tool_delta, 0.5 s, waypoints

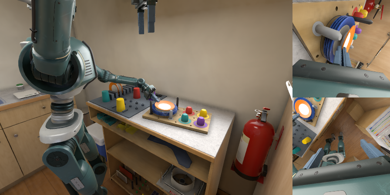R -1 -34 563, 0 100 0, 29 0 -96, 110. L 75 421 975, 59 49 -64, 33 -87 -37, 2. Base. Camera 1341, -1 37 93, 100 2 0

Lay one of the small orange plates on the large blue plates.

R500500501 L500498501500500500510 B500500500
